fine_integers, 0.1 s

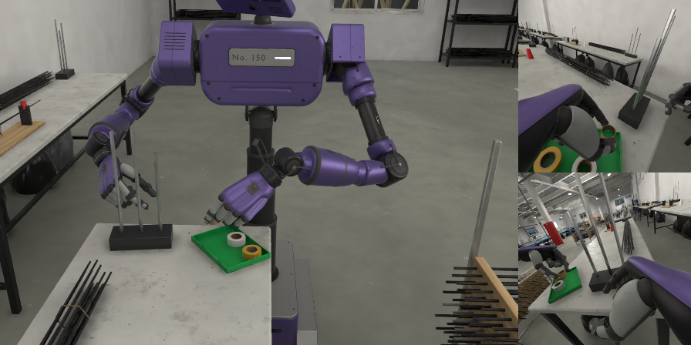R 377 -444 94, 7 79 -61, 100 -9 0, 51, tips 26 28 217, 26 135 220, 11 76 130, -17 70 116, -37 68 104. L 553 -158 116, -33 -56 -76, -86 51 0, 21, tips 26 -49 218, 27 -112 219, 12 -79 109, -18 -76 98, -39 -73 89. Camera 2173 21 978, -92 -1 -39, -2 100 1
37728,-44447,9380,-17558,-16065,-8736,5092,2643,2840,21725,2623,13505,21953,1107,7598,12985,-1722,7018,11574,-3707,6850,10423,55349,-15810,11551,12349,-21588,4549,2057,2640,-4896,21776,2669,-11231,21945,1162,-7915,10912,-1764,-7550,9825,-3863,-7311,8931

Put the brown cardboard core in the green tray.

37719,-44426,9357,-17547,-16062,-8748,5070,2644,2820,21725,2689,13471,21952,1104,7614,12941,-1731,7013,11583,-3674,6894,10375,55308,-15559,7030,12580,-21808,4495,555,2733,-6580,21352,2881,-9680,21556,1156,-7866,10967,-1768,-7535,9787,-3789,-7306,8942
